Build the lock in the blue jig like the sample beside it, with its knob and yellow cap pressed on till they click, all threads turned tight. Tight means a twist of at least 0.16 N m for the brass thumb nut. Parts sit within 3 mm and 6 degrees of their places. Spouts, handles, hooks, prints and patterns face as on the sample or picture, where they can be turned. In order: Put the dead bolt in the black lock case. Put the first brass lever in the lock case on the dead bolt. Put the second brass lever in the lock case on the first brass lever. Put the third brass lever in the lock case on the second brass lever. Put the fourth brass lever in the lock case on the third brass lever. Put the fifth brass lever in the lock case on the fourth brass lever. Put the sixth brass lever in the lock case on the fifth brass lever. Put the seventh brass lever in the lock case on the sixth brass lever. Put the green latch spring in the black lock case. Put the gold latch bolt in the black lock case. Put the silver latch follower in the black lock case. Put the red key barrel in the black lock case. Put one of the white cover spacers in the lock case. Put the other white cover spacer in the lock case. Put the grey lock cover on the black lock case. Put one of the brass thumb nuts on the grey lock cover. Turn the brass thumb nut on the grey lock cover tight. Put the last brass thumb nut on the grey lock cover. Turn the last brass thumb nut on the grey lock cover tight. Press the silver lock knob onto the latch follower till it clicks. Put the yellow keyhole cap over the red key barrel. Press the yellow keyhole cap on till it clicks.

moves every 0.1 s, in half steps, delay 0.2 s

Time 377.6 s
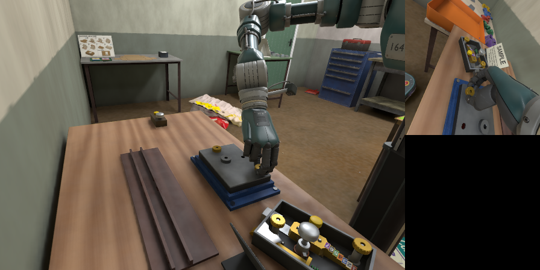C527 R536576359498600500511501401016t515531624i524563625m506561625r490542556l478542550e541493456

R503500499500570500500m500496498
R503500497502584501500t502513496m500495498
R501500498499600502500t502514496m500494498
R501500498499610502500t503515495i499493497m500493497e515580456
R501500498499616502500t502517495i499492497m500492497
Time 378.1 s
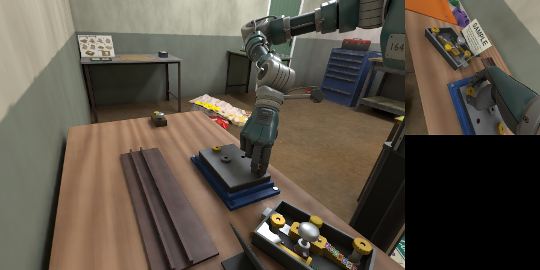C527 R536576359499600500453500412016t514531624i524563625m506562625r490543556l478542550e547509461

R501500496502620501500
R501498496502618501500t502519494i498491498m500492497e512568397
R501498498502598501500t503520493
R501498498502574501500
R501500498502560501500t503518494i499493497m500493497
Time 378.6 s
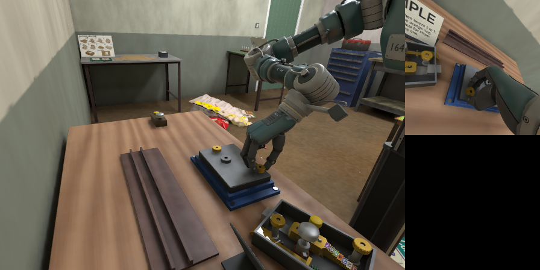C527 R536576359500600499400500490016t514531624i524562624m506561625r490543556l478542550e550528444

R501500496502556501500t503516496i499494498m500494498e483484444
R501500498502540501500t503515496m500495498e466456459
Rt503514496
Rt503514496i500495499
Rt503512496m500496498
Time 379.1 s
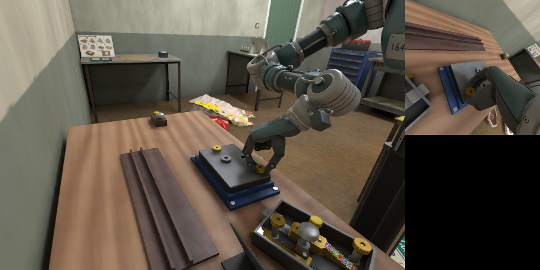C527 R536576358498600499409499542016t514530624i523562625m506561625r490543556l478542550e549530430

Rt503512497i500496499
Rt502507498i499498499m500498499
Rt500501500i499500500m500499500
R501498498t500499500i500501500m500501500
R501494498t500499500i500502500m500502500
R503492499503480499500t500499500i500502500m500503500
R503490499501438498500t500499500i500503500m500503500e481460550
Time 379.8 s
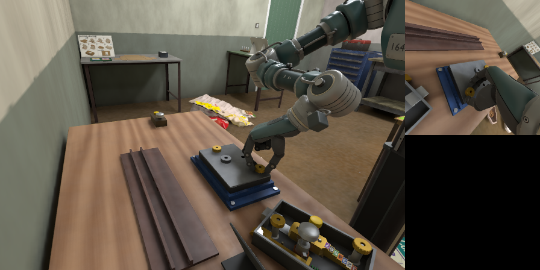C527 R536576359499600499410499543018t514529624i523563625m506562625r490543556l478542550e549529430

R502492501500402500500t501495500i500505500m500506500r500498502l500499502e476438585
R501496503500384500500t501496500r500497504l500499503e480428602
R504498501500380500500m500504500r500498507l501498506
R503500499500380500500r500499506l501498505
R503500497500380500500r500499504l500500502e500426579
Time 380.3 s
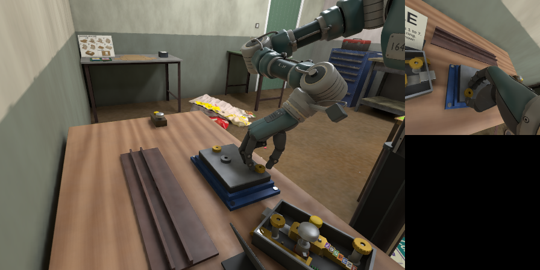C527 R536574358499600500401499489029t514524624i524568625m506568625r490541558l478541552e545519443

R503500497501384498500r500500502l500500502
R503498499501394498500r500500502e486410525
R501498498498416499500r500500502l501499503
R501496498498438499500r500500502l501500502e482424485
R503498497498448499500
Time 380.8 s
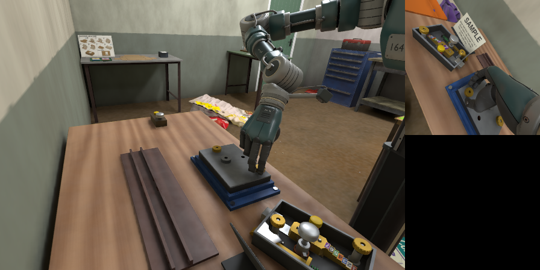C527 R536574359499600501456501410031t514523624i524569625m506570625r490540564l478539557e543500459

R501498498498452499500
R499500497500452500500
R499498497500452500500e497508490
R503498497500450500500e506556511
R506500500500448500500e510578512
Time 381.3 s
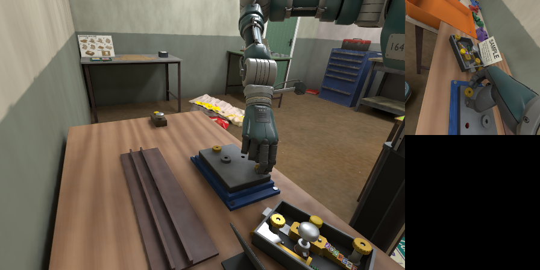C527 R536574359499600500502500400031t514523624i524569625m506570625r490540566l479539559e539484453

R504500500500446500500e510574502
R505500498500430500500e507578481
R503500497500406500500
R503500499500388500500
R503500497500380500500
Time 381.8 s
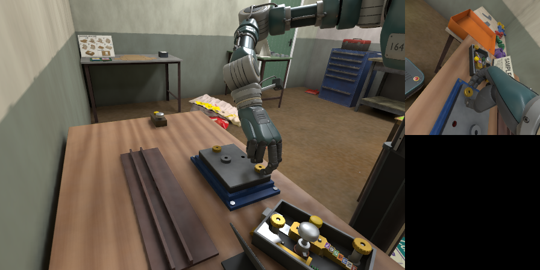C527 R536574359499600500541500409031t514523624i524569625m506570625r490540566l479539559e541499453

R505500498501380503500e485502389
R503498499501380503500
R502498501501380503500e494482393
R502500501504380501500e499472397
R500500500503380503500
